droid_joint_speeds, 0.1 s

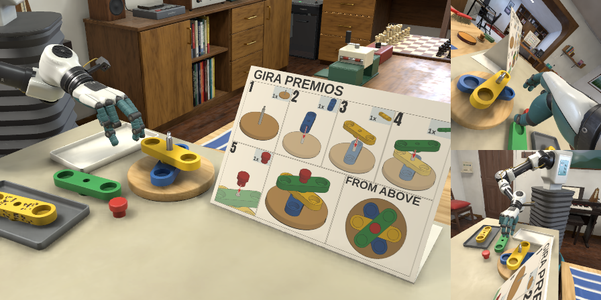R joints -29 62 103 -16 -48 95, 403 -563 123, 31 -29 -91, 70 -58 42, 66, tips 14 6 125, 24 87 126, 6 88 125, -10 40 67, -22 39 59. Torso joints 378. Base. Camera 531 -1498 544, 8 89 -44, 100 -9 0

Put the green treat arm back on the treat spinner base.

[0.01, -0.19, 0.08, -0.04, -0.44, 0.42, 0.31, 0.000, 0.000, 0.000, 0.000, 0.000, 0.000, 0.000, 0.000, 0.000, 0.000, 0.000, 0.000, 0.000, 0.000, 0.000, 0.000, 0.000, 0.000, 0.00]
